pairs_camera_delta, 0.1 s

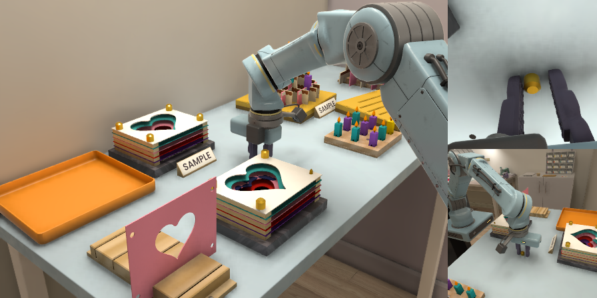R 84 28 1002, 2 91 42, -75 -27 60, 24. Base. Camera 1264, -2 -91 -42

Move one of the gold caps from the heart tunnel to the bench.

position x=+1 y=-7 z=-4 rotation rx=+0.0 ry=+0.0 rz=+0.0 grip=+1
